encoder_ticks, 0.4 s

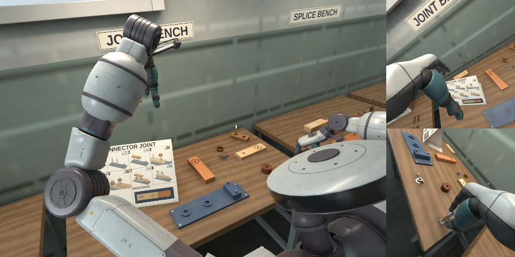R joints 65 103 -39 111 -61 49 144, 576 -530 945, 0 0 -100, 77 63 0, 12, tips 21 35 153, 23 82 155, 9 54 93. L joints 142 36 -53 89 74 -115 45, 719 182 1407, 0 0 -100, -100 0 0, 119, tips 21 14 152, 30 -130 154, 6 -130 154. Torso joints 343. Base. Camera -76 387 1702, 80 -37 -48, -45 -89 -7
2792,3217,1609,3312,1352,2605,3692,12,21,35,153,23,82,155,9,54,93,3669,2452,1442,3060,2889,738,2563,119,21,14,152,30,-130,154,6,-130,154,343,0,0,2048

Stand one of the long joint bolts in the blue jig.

2792,3217,1609,3312,1352,2605,3692,1,22,43,153,24,73,155,9,54,92,3669,2452,1442,3060,2889,738,2563,119,21,14,152,30,-130,154,6,-130,154,343,0,0,2048
